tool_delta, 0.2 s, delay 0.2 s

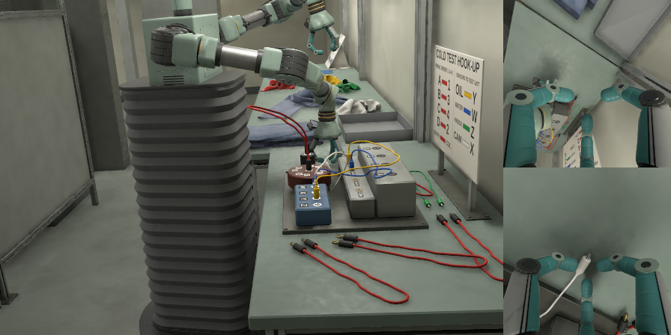R 228 546 1772, 0 100 0, 100 0 8, 30, tips 0 -23 133, 20 12 133, -20 11 132. L 275 190 1992, 26 97 -2, 52 -13 84, 44, tips 0 30 133, 26 -15 132, -26 -15 133. Base. Camera 561, -2 29 96, 100 8 0

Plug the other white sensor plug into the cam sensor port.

R498501442502512530486t500505498i494496497m506497497 L500500500500500500500t500501500i500500500m500500500 B500500500
